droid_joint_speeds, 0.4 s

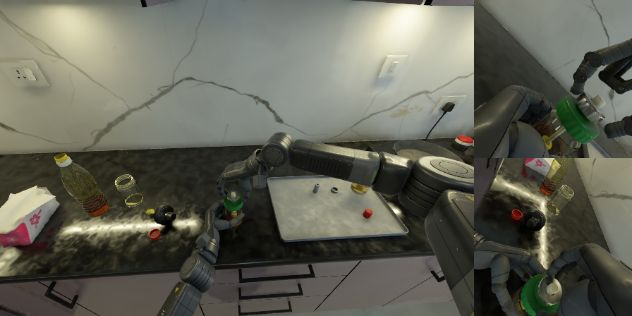R joints 80 32 -89 93 89 -48 -9, 477 -18 136, -4 4 -100, 39 92 2, 47, tips 14 16 125, 24 78 125, 7 78 125, -10 40 66, -21 39 60. L joints -3 2 -27 96 -48 -13 135, 479 -15 63, 57 -81 -12, -82 -57 0, 51, tips 16 -12 125, 21 -78 125, 3 -79 125, -12 -80 121, -27 -88 110. Torso joints 383. Base. Head -3 40. Camera 77 -5 625, 76 -4 -64, -5 -100 0

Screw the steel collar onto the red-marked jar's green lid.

[-0.10, -0.50, 0.31, -1.01, 0.84, -1.13, -2.21, 0.51, 0.000, 0.000, 0.000, 0.000, 0.000, 0.000, 0.000, 0.000, 0.000, 0.000, 0.000, 0.000, 0.000, 0.000, 0.000, 0.00, 0.00, 0.00, 0.00, 0.00, 0.00, 0.00, 0.62, 0.000, 0.000, 0.000, 0.000, 0.000, 0.000, 0.000, 0.000, 0.000, 0.000, 0.000, 0.000, 0.000, 0.000, 0.000, 0.000, 0.000, 0.000, 0.000, 0.00, 0.00]
